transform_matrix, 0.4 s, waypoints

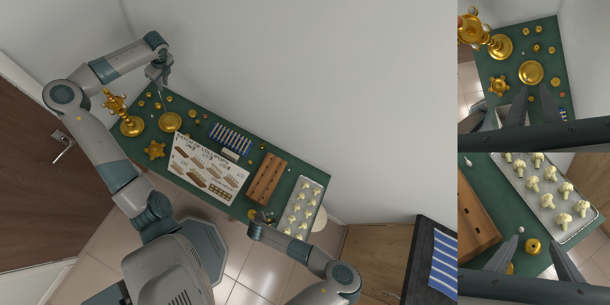R 510 -24 73, 49 -10 -87, -20 -98 0, 68. L 318 777 375, -6 13 -99, 88 47 1, 25. Base. Camera 214 106 1227, 24 25 -94, 87 -49 9
right matrix: 0.850 -0.198 0.489 0.510 -0.172 -0.980 -0.100 -0.024 0.499 0.001 -0.867 0.073; gripper: 0.068
left matrix: -0.469 0.881 -0.063 0.318 0.871 0.474 0.129 0.777 0.143 0.006 -0.990 0.375; gripper: 0.025
base: 0.000 0.000 0.000

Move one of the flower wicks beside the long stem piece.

right matrix: 0.850 -0.199 0.488 0.510 -0.171 -0.980 -0.100 -0.024 0.498 0.002 -0.867 0.073
left matrix: -0.830 0.538 -0.150 0.248 0.529 0.843 0.096 0.837 0.178 0.000 -0.984 0.335
